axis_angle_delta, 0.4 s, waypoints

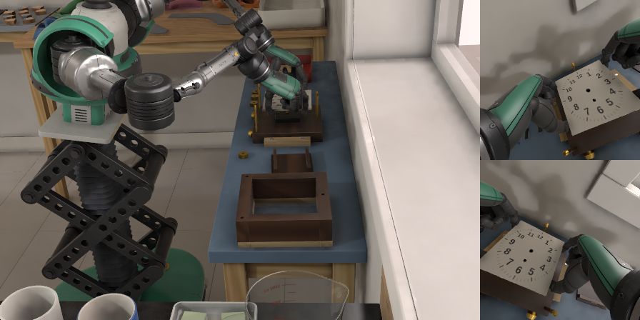R 536 -71 931, 1 24 -97, 100 -3 0, 47, tips 12 4 123, 15 89 124, 6 44 74, -10 40 66, -22 39 59. L 537 66 929, 0 -23 -97, -100 0 0, 47, tips 11 -4 124, 15 -89 124, 6 -44 74, -10 -40 66, -21 -40 59. Base. Camera 562 -1502 1552, -10 88 -47, 99 8 -7

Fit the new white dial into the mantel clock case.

right position: -0.2 0.4 -1.5; rotation: -0.05 0.33 0.94 2.1; gripper: 4.7; thumb: 0.1 0.0 0.0; index: 0.4 -0.2 0.1; middle: 0.0 0.0 0.1; ring: 0.0 0.0 0.0; little: 0.0 0.0 0.0
left position: -0.4 -0.6 -1.6; rotation: -0.69 0.66 -0.28 0.8; gripper: 4.7; thumb: 0.2 0.0 -0.1; index: 0.3 0.0 0.1; middle: 0.0 0.0 0.0; ring: 0.0 0.0 0.0; little: 0.0 0.0 0.0
base: 0.0 0.0 0.0
